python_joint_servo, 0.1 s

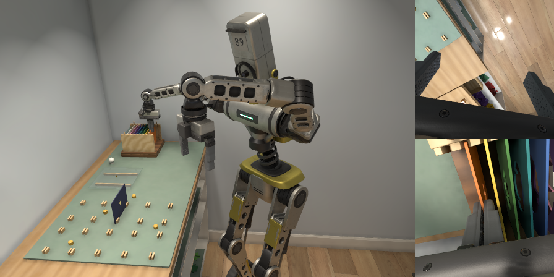R joints 91 108 -102 63 -85 80 -90, 164 -726 135, 1 0 -100, 70 -71 0, 2. L joints 134 26 -121 67 -51 99 -147, 500 198 430, 0 0 -100, 0 100 0, 110. Torso joints 445. Base. Camera 969 873 860, -55 -73 -41, -78 62 -4
right.servo_j([1.587, 1.883, -1.788, 1.099, -1.476, 1.388, -1.572])
right.gripper.move(0.002)
left.servo_j([2.346, 0.455, -2.112, 1.168, -0.894, 1.721, -2.567])
left.gripper.move(0.110)
torso.move(0.445)
base.move(0.000, 0.000, 0.000)

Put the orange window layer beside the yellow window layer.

right.servo_j([1.587, 1.884, -1.789, 1.103, -1.476, 1.386, -1.570])
right.gripper.move(0.017)
